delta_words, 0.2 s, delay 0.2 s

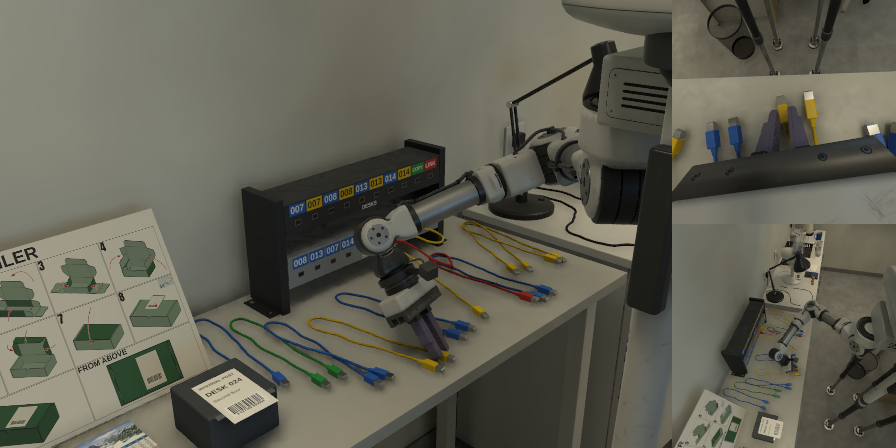R 154 678 1075, 47 82 -34, -59 0 -81, 13. Camera 1457, -1 38 93, 100 3 0

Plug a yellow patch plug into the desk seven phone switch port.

R left 9 up 45 away 12 tipaway 8 cw 5 tipleft 4 close 13
